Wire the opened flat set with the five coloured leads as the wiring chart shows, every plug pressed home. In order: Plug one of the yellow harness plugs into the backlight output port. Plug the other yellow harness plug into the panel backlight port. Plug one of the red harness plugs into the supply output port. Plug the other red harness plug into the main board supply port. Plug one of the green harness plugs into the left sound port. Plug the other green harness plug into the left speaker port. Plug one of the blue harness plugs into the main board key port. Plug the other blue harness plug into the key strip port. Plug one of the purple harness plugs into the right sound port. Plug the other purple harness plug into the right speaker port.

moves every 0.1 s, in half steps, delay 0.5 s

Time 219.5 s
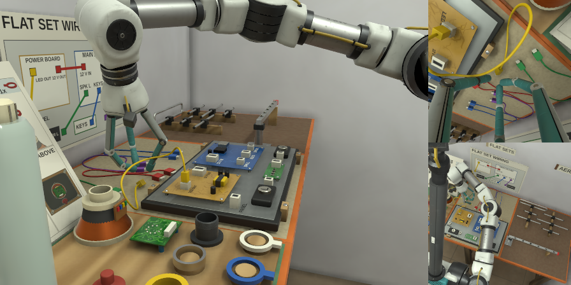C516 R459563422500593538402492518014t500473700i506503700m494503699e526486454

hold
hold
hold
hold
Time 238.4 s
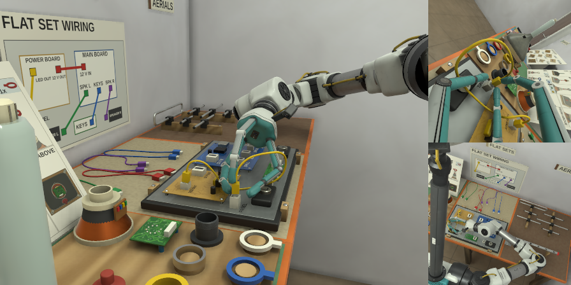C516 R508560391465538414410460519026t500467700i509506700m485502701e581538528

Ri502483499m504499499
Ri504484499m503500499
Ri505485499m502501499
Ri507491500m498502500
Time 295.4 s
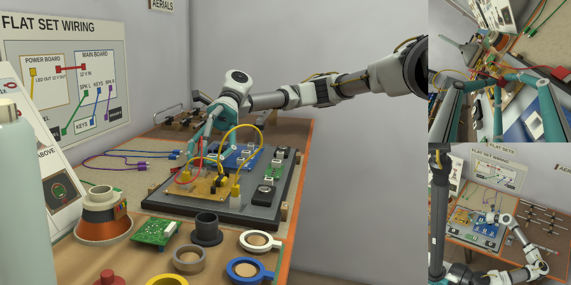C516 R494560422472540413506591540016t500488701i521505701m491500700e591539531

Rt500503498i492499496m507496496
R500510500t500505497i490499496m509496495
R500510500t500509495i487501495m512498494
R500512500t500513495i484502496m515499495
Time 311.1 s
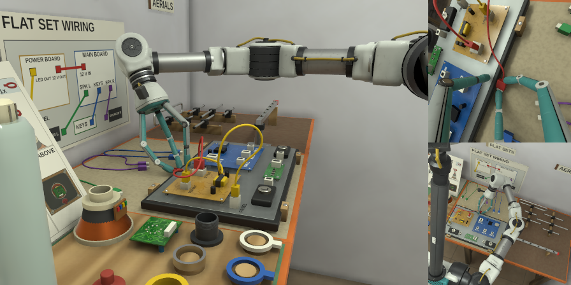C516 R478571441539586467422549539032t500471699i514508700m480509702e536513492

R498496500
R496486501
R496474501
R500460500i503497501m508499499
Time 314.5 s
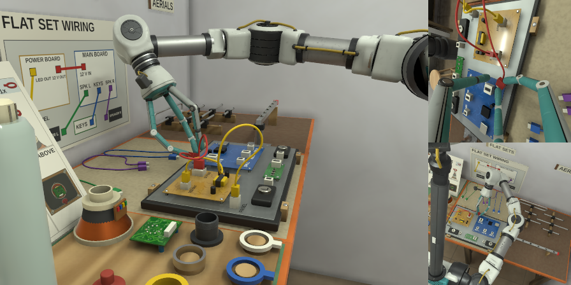C516 R488561439549584478435552556028t500471699i514507698m484506705e535501491

Ri505506504
Ri505508504
Ri502507503
Ri497503500
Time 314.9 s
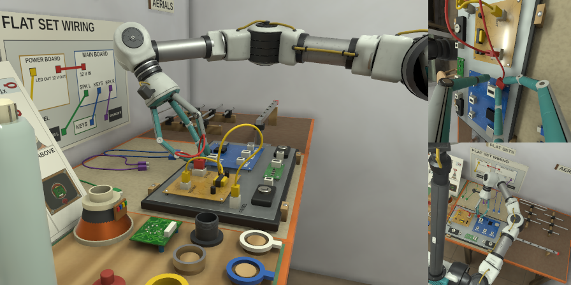C516 R491563438552583480439552560028t500471699i514507698m484506705e535502490

Ri491497496
hold
hold
Ri494499498
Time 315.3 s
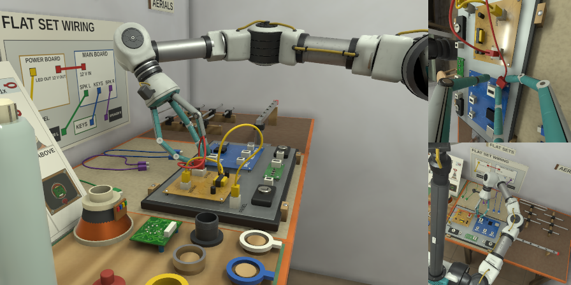C516 R491564438552583481439552560031t500471699i520511702m487503704e535502490

Ri495500499m508501498
hold
Ri503502500m488507500
Ri504502500m489506500
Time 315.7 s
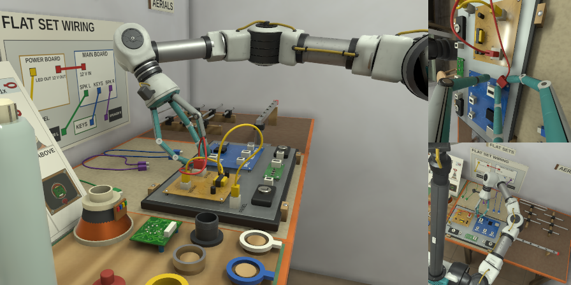C516 R491564438552583481439552560030t500471699i519512701m488502704e535502490

Ri505503500m488507500
Ri501501500m490505501
Ri499499500m498501500
Ri498498500m502499500
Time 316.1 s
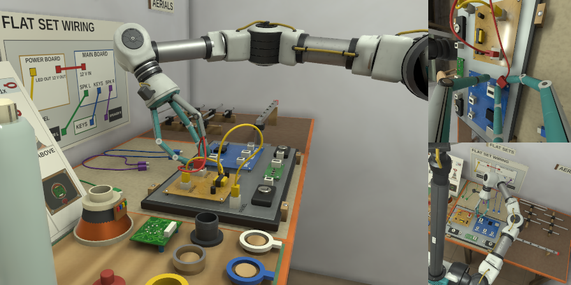C516 R491564438552583481439552560030t500471699i519512700m488502704e535502490

Ri498499500m504498500
hold
hold
Rm501499500
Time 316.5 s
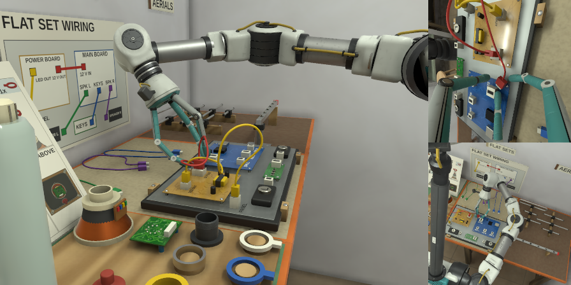C516 R491564438552583481439552560043t500471699i523515700m474510704e535502490

hold
hold
R503484497504504501500
R503470497510512502500
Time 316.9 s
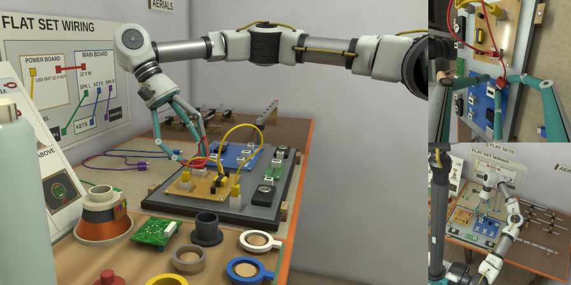C516 R491564438552583480439552560039t500471699i521514700m477509704e535502490

R505464495523530506500
R508468492537550509500m499499500
R509476490546566514500i501500500m499502498
R509480488548576516500i502500499m500504497
R509484488547580520500m500504497e529444524
R510486486544582521500e530440520
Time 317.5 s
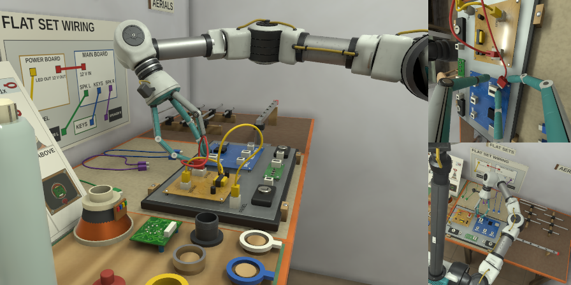C516 R491562438551584481441550563039t500471699i521514700m478508704e535501490

R510490484540584522500i501500500m499502499e529440516
R511494482537586524500
R510496484533586525500
R511498482528588528500
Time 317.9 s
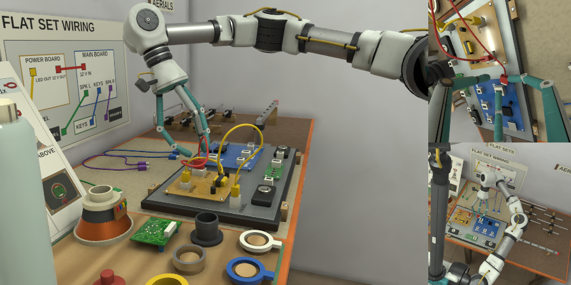C516 R491559437539591487465528589040t500471699i522513700m478511701e539493494

R513500483526588529500
R513502483522584528500
R508500485513562522500
R505500489
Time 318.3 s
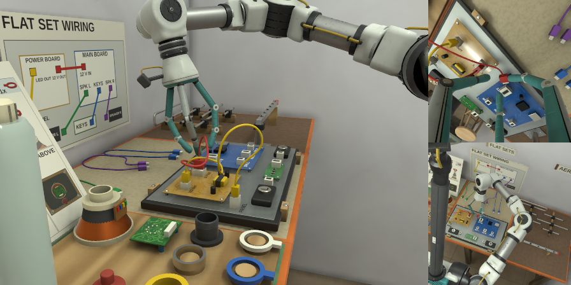C516 R491558436523597494507505600042t500471699i523513699m477513700e544483497

Re503490497
hold
hold
hold
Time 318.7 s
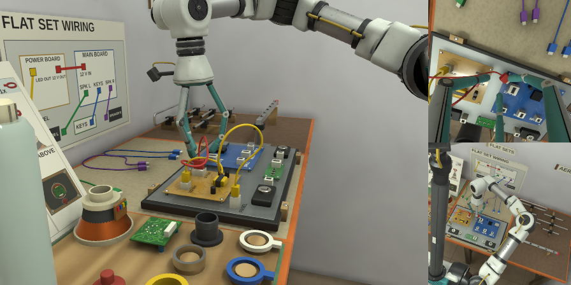C516 R492558434506600501551496586042t500471699i523513699m477513700e548475498

Rt500512500i508504500m510494499
Rt500509502m511494501
Rt500510501m511494500
Rt500512499i502501500m510494499
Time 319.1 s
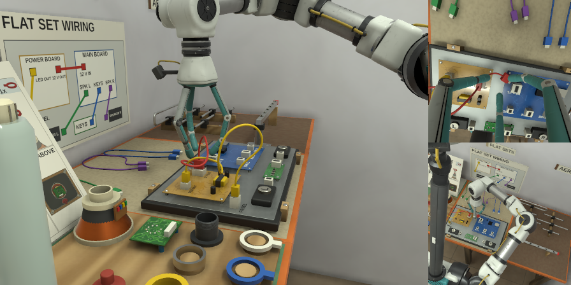C516 R492558433502600502560497580042t500471699i523513699m477513700e549472497

Rt500512498m507496499
hold
hold
Rt500501500
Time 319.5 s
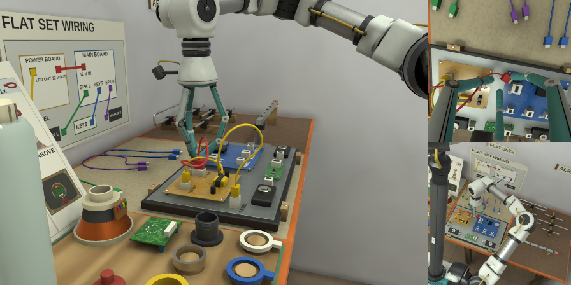C516 R492559433503600502560497580034t500480701i530517699m486508700e549472497

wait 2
R502508499502500500500
R504516499503502503500
R504526499
R502526500
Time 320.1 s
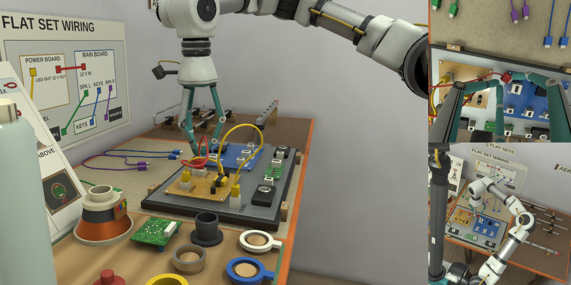C516 R492559433503600502559497580020t500493699i531518699m494504699e549472497

R500524500
R500518498
hold
hold
hold
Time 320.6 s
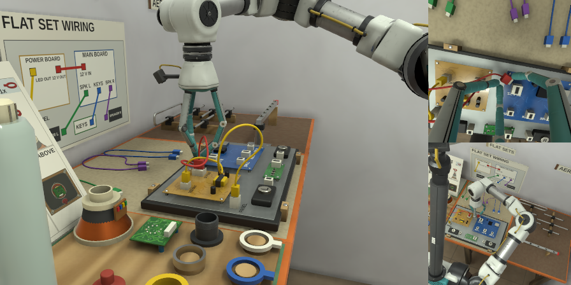C516 R492561433502600503560496580020t500493699i531518699m494504699e549472497

hold
R502500499
hold
hold
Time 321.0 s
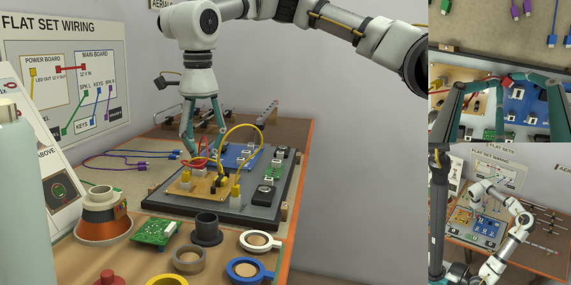C516 R492564434502600503560496580020t500493699i531518699m494504699e548474497

R500500498
hold
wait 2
Ri489494500
Ri487493500
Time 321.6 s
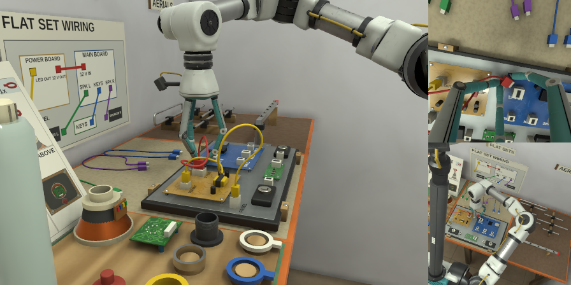C516 R492565434501600503560496580020t500493699i531518699m494504699e548474497

Ri489494500
Ri488493499
Ri486492498m504500499
Rt500502501i484491497m507500499
Ri483491495m511501498
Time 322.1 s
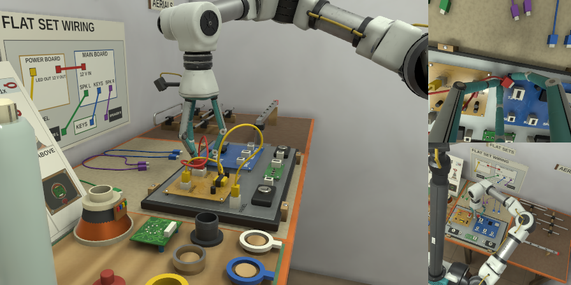C516 R492565434501600503560496580018t500493699i528516699m494504699e548474497

Rt500504500i483491494m515502496
Rt500505498i484492494m518503494
hold
hold
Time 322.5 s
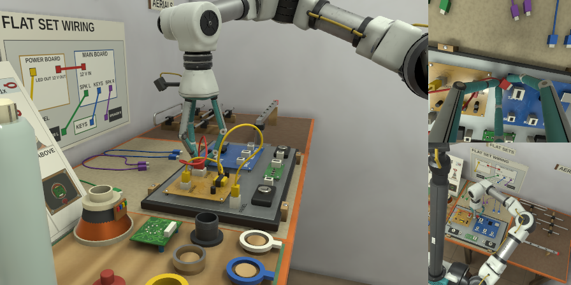C516 R492565434501600503560496580014t500493699i520511701m491503700e548474497

hold
hold
hold
R502478499
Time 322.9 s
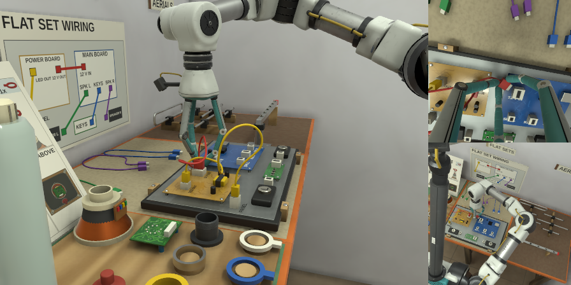C516 R492565434501600503560496580012t500493701i519511701m491503701e548474497

R504460501496498501500
R506452508480492507500
R511458515462486513500
R513470522448480520500
R515478522441478522500
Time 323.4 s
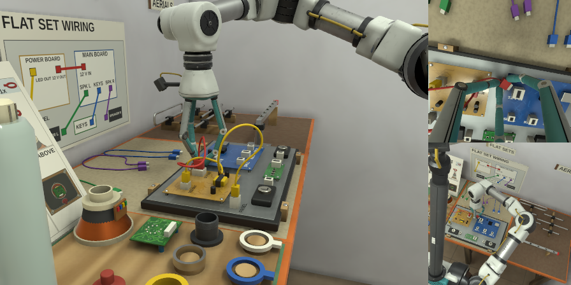C516 R492565434501600503560496580012t500494700i520511701m492504700e548474497

R517482523438478526500
R517488523437478528500e611606608
R518492525437478530500
R518496525438480532500
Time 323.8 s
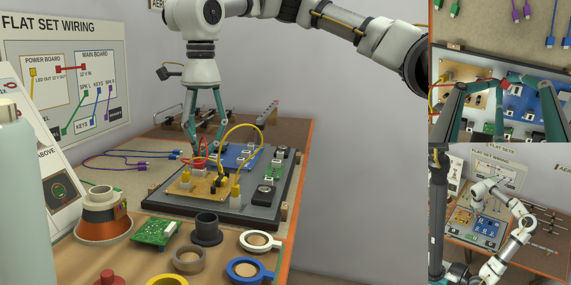C516 R493559434499600495558505582012t500494700i520511701m492504700e553474503

R518498525440482532500
R518500525440484534500
R518502525439486536500
R520506528441486537500
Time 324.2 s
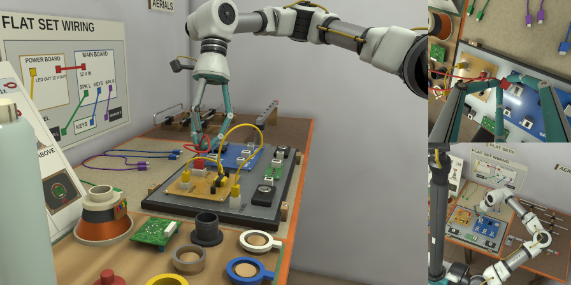C516 R494556436489592463545538581012t500494700i520511701m492504700e569488522

R521512530450490533500
R523516531460494527500
R519514521475496518500
hold
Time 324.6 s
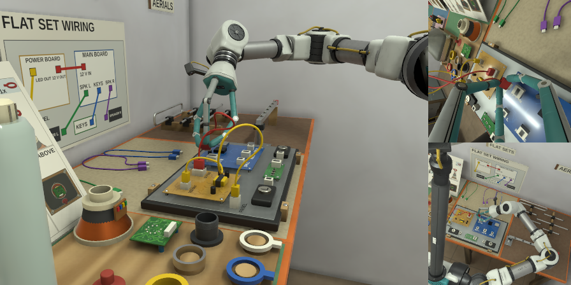C516 R496554438481572434527569567012t500494700i520511701m492504700e586506534

hold
R500498498498500501500
hold
R500498498
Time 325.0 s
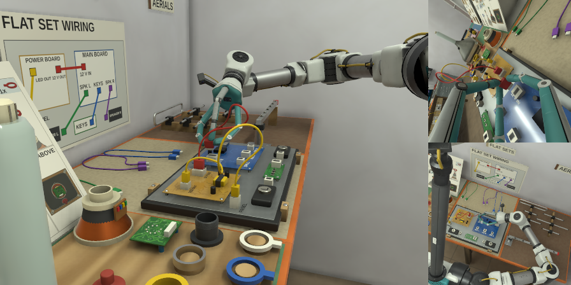C516 R499554441475547415510588546012t500495700i520511701m492504700e600521537

hold
hold
R502504500498502500500
R503510503499502498500
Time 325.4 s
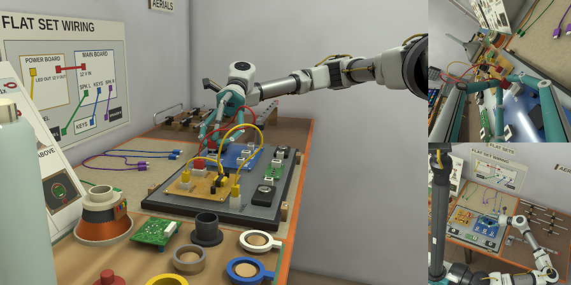C516 R501555443474540412505591540012t500495700i520511701m492504700e604524537

R503514503
R502512499e502500500
R501508494
R502504492
R502502492
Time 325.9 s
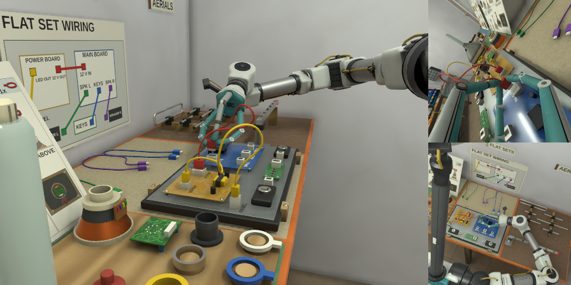C516 R500555443473540412505592540012t500495700i520511701m492504700e604525537

R501504494
R501504496
R501506496
R500504498
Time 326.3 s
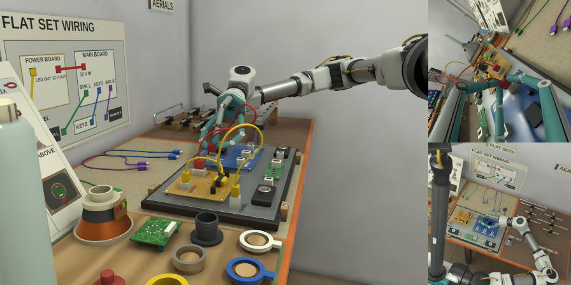C516 R501558443473539412507592539012t500495700i520511701m492504700e605525538

hold
hold
R500502500
R500504502
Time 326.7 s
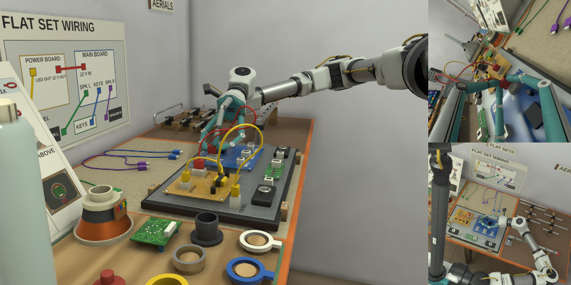C516 R501558442473539412506592539012t500494700i521510701m492504700e604525538

R501506504
R501508504t500501499i494501498m504499499
Rt500501498i491502496m506500498
Rt500503497i488503496m509501498
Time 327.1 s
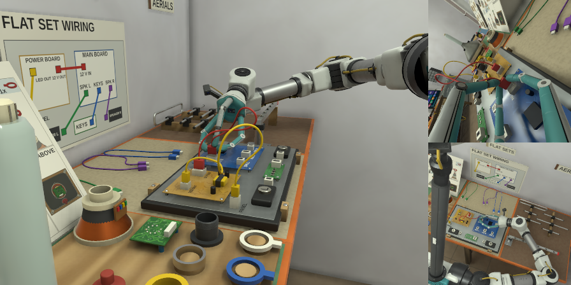C516 R501559442473539412506592539012t500494700i521510701m492504700e604525537

Rt500506497i485503495m512503497
Rt500508498i483503496m515505496
Rt500510499i481503497m517507496
hold
